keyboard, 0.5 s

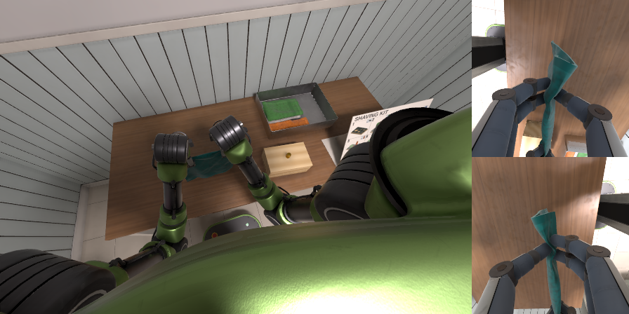R -44 603 317, 0 100 0, 30 0 -95, 0, tips 0 -7 142, 12 8 145, -12 8 145. L -182 604 272, 0 100 0, -30 0 95, 0, tips 0 8 143, 12 -7 145, -12 -7 145. Base. Camera 860, 0 90 43, 100 0 0

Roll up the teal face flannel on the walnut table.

-
